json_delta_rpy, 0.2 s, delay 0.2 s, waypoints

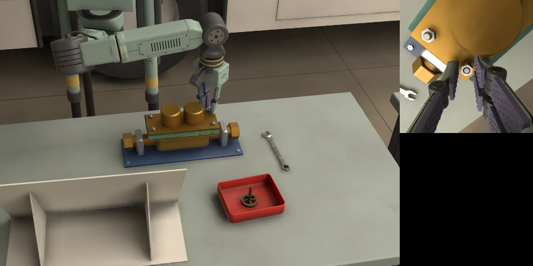R 512 324 123, 0 0 -100, -60 -80 0, 18. Base. Camera 1814 242 1130, -76 3 -65, 2 100 3

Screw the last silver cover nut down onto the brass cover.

{"arm": {"position": {"x": -0.5, "y": 0.1, "z": 0.5}, "rotation": {"roll": 0.0, "pitch": 0.1, "yaw": 51.3}}, "base": {"forward": -0.1, "left": 0.2, "turn_left": 0.0}}
